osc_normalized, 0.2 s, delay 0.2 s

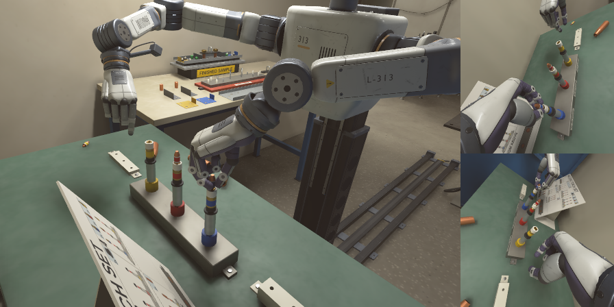R 582 -200 172, 0 -1 -100, 34 94 -1, 12, tips 15 28 124, 15 66 126, 7 43 74, -10 41 66, -22 39 59. L 574 127 185, 1 0 -100, -67 74 0, 2, tips 16 -38 123, 23 -58 124, 6 -52 124, -10 -42 56, -22 -42 51. Base. Camera 879 488 502, -60 -64 -48, -75 66 7

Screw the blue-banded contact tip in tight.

[0.000, 0.000, 0.000, 0.000, 0.000, 0.000, 0.76, 0.000, 0.000, 0.000, 0.000, 0.000, 0.000, 0.000, 0.000, 0.000, 0.000, 0.000, 0.000, 0.000, 0.000, 0.000, 0.004, 0.005, -0.006, 0.005, 0.004, -0.544, 1.00, 0.000, 0.000, 0.000, 0.000, 0.000, 0.000, 0.000, 0.000, 0.000, 0.000, 0.000, 0.000, 0.000, 0.000, 0.000, 0.000, 0.000, 0.000]
